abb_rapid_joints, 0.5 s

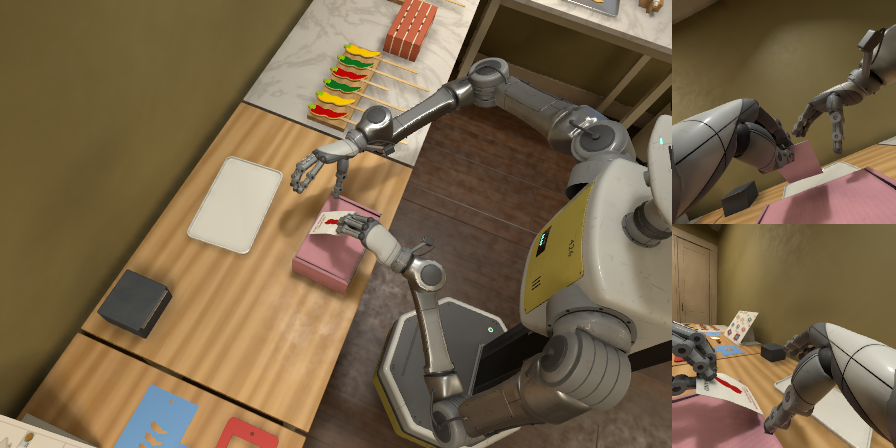R joints 48 54 -69 96 -17 9 113, 645 -52 168, 2 71 -71, 73 47 50, 104, tips 9 -10 133, 25 112 135, 7 112 136, -11 113 131. L joints 7 15 -51 114 -68 -48 83, 547 5 168, 83 -23 -51, -54 -5 -84, 0, tips 18 -44 134, 25 -57 135, 7 -60 135, -12 -57 131. Torso joints 740. Base. Camera 469 557 1145, 9 -48 -87, -92 -37 11
T_ROB_R: MoveAbsJ [48.0,53.6,-68.7,95.7,-17.0,9.4,112.9], vmax, fine, tool0;
T_ROB_R: g_MoveTo 103.7;
T_ROB_R: Set_thumb [8.7,-10.3,132.7];
T_ROB_R: Set_index [24.8,112.2,134.9];
T_ROB_R: Set_middle [6.7,112.2,135.7];
T_ROB_R: Set_ring [-11.3,113.2,131.1];
T_ROB_L: MoveAbsJ [6.7,15.0,-50.5,114.0,-68.3,-48.1,83.3], vmax, fine, tool0;
T_ROB_L: g_MoveTo 0.0;
T_ROB_L: Set_thumb [17.5,-44.1,133.8];
T_ROB_L: Set_index [24.9,-57.3,134.8];
T_ROB_L: Set_middle [6.6,-60.0,135.2];
T_ROB_L: Set_ring [-11.6,-56.7,130.6];
Set_torso [740.3];
Set_base [0.0,0.0,0.0];

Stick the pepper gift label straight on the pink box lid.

T_ROB_R: Set_thumb [8.7,-11.5,133.0];
T_ROB_R: Set_index [25.3,112.5,134.5];
T_ROB_R: Set_middle [6.6,111.7,135.6];
T_ROB_R: Set_ring [-11.3,113.4,130.9];
T_ROB_L: MoveAbsJ [6.5,14.6,-50.4,113.0,-69.8,-46.1,87.0], vmax, fine, tool0;
T_ROB_L: Set_thumb [17.4,-46.9,133.0];
T_ROB_L: Set_index [24.5,-55.4,134.1];
T_ROB_L: Set_middle [6.6,-59.3,134.9];
Set_base [0.1,0.0,0.0];
